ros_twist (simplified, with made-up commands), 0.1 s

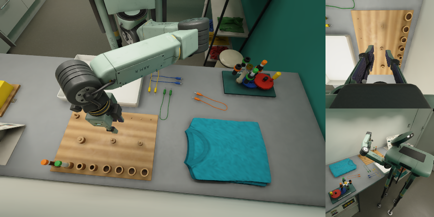R 673 -137 227, 0 1 -100, 95 -31 -1, 31. Base. Camera 884 -15 720, -43 10 -90, 22 98 0

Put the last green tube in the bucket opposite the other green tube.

twist: {linear: {x: 0.067, y: -0.282, z: 0.000}, angular: {x: 0.00, y: 0.00, z: 0.00}}
gripper: {position: 0.031}
cmd_vel: {linear: {x: 0.000, y: 0.000}, angular: {z: 0.00}}
